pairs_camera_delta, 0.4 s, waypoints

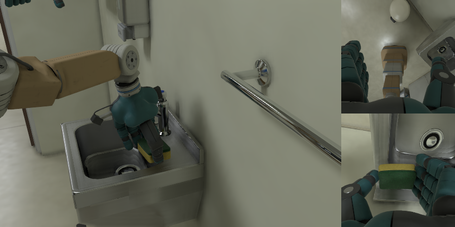R -62 86 962, 22 80 56, -47 -42 78, 80, tips 0 -56 181, 43 49 184, 14 49 184, -14 49 184, -43 49 184. L -466 -399 1215, 2 89 46, 91 18 -38, 156, tips 0 97 180, 43 -93 183, 14 -93 183, -14 -93 183, -43 -93 183. Camera 1448, -3 -89 -46

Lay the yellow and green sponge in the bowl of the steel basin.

R: position x=-74 y=+3 z=+47 rotation rx=+1.0 ry=-13.3 rz=-8.2 grip=-15 thumb thumb_x=+0 thumb_y=+3 thumb_z=+0 index index_x=+0 index_y=-1 index_z=+0 middle middle_x=+0 middle_y=-1 middle_z=+0 ring ring_x=+0 ring_y=-1 ring_z=+0 little little_x=+0 little_y=-1 little_z=+0 | L: position x=-1 y=+0 z=+0 rotation rx=+0.1 ry=+0.0 rz=+0.0
